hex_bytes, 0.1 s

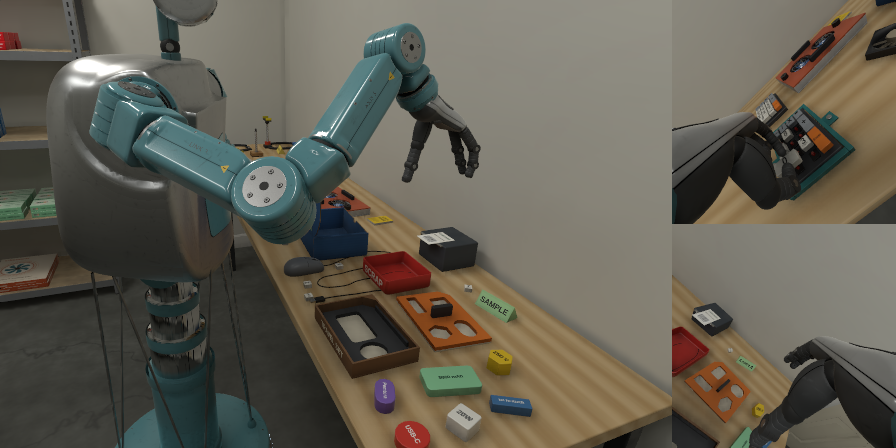R 181 196 737, 3 100 1, 93 -3 37, 96, tips 15 -12 123, 21 106 124, 4 106 125. L -333 518 1666, 3 100 1, -93 4 -37, 6, tips 18 -31 107, 18 -61 108, 7 -44 63. Base. Camera 1358, 1 38 93, 100 -3 0

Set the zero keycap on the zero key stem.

80080080080080080000080080080080080080080080080080A80A80D7F281E800FFF800800800800800800800800800800800800
